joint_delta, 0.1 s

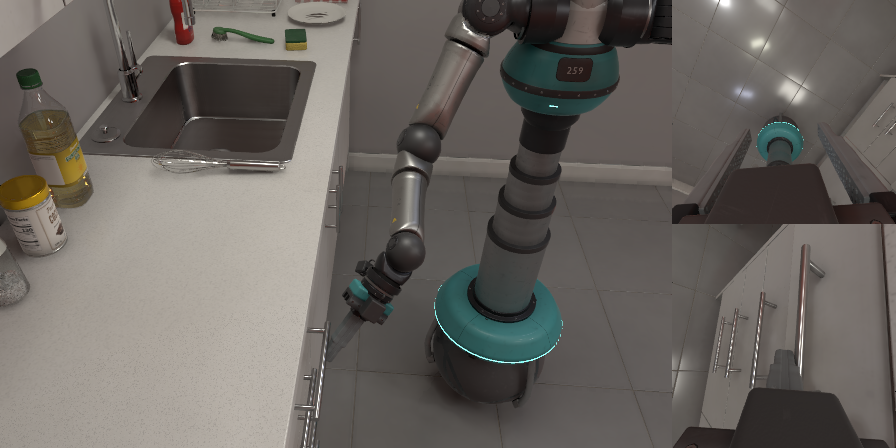R joints 27 24 -13 59 -12 -56 2, 540 -444 788, 47 -55 -69, 0 -78 62, 0. L joints 109 49 -89 90 -77 105 -102, 430 228 1141, 0 -1 -100, 59 -81 1, 80. Torso joints 282. Camera 1187 -376 1631, -77 -7 -64, -9 100 0

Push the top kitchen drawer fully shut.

R507511504478505517494501 L500500500501500500500500
